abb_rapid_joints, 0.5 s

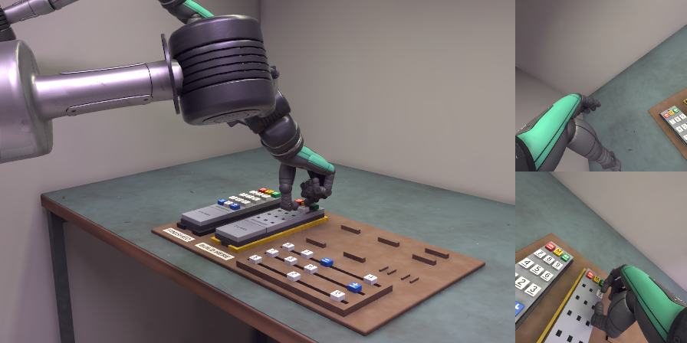R joints 112 34 -114 80 69 -50 61, 683 -155 40, 0 1 -100, 100 -4 0, 9, tips 18 30 107, 18 64 108, 6 44 70, -10 40 61, -22 40 54. L joints 116 24 -80 61 71 -80 37, 701 126 280, 0 0 -100, -100 0 0, 96, tips 15 12 123, 21 -106 124, 4 -106 125, -13 -107 122, -28 -104 102. Torso joints 180. Base. Camera -55 -800 378, 67 69 -26, 71 -70 -1
T_ROB_R: MoveAbsJ [111.8,33.7,-114.2,79.6,68.7,-49.8,61.2], vmax, fine, tool0;
T_ROB_R: g_MoveTo 8.9;
T_ROB_R: Set_thumb [17.7,29.9,106.6];
T_ROB_R: Set_index [17.7,64.0,108.4];
T_ROB_R: Set_middle [6.3,43.5,69.9];
T_ROB_R: Set_ring [-10.1,39.8,60.7];
T_ROB_R: Set_little [-21.7,39.9,54.5];
T_ROB_L: MoveAbsJ [115.9,23.8,-80.1,61.1,71.4,-80.1,37.1], vmax, fine, tool0;
T_ROB_L: g_MoveTo 96.0;
T_ROB_L: Set_thumb [15.1,12.0,123.1];
T_ROB_L: Set_index [21.1,-105.7,124.2];
T_ROB_L: Set_middle [4.0,-106.3,125.3];
T_ROB_L: Set_ring [-12.5,-106.9,121.6];
T_ROB_L: Set_little [-28.1,-104.5,102.2];
Set_torso [179.6];
Set_base [0.0,0.0,0.0];

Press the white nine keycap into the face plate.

T_ROB_R: MoveAbsJ [108.8,33.4,-114.6,78.9,66.1,-47.9,62.9], vmax, fine, tool0;
T_ROB_R: g_MoveTo 8.6;
T_ROB_R: Set_thumb [17.7,30.3,106.6];
T_ROB_R: Set_index [17.6,64.5,108.3];
T_ROB_R: Set_middle [6.3,43.4,73.4];
T_ROB_R: Set_ring [-10.2,40.4,65.7];
T_ROB_R: Set_little [-20.7,39.1,58.4];
T_ROB_L: MoveAbsJ [115.8,23.1,-80.2,59.8,71.4,-79.9,36.5], vmax, fine, tool0;
Set_base [0.1,0.1,0.0];
